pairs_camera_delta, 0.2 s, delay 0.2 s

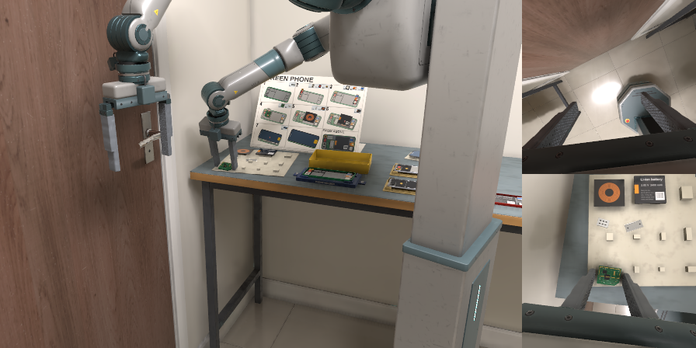R -118 -34 1605, 8 78 62, 91 19 -36, 55. L -260 -37 1040, 1 94 34, 63 -26 73, 128. Base. Camera 534, 0 -94 -34

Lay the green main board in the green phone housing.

R: position x=+0 y=+0 z=+1 grip=-13 | L: position x=+0 y=+0 z=+0 | base forward=+0 left=+0 turn_left=+0.0
